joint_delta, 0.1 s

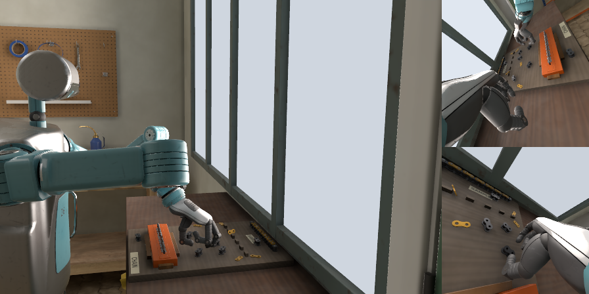R joints 108 17 -107 113 60 -99 130, 493 -85 38, 3 -2 -100, 83 -55 3, 20, tips 17 23 106, 17 71 108, 6 43 74. L joints 49 53 -19 119 81 -88 -10, 466 240 102, 0 0 -100, -57 82 0, 15, tips 17 -25 106, 17 -68 108, 6 -43 74. Torso joints 233. Base. Camera 310 -1067 445, 24 96 -13, 97 -24 1

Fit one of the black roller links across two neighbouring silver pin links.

R499500499500498500501495t500505500i500495500m500500500 L500500500500500500500501t500500500i500500500m500500501
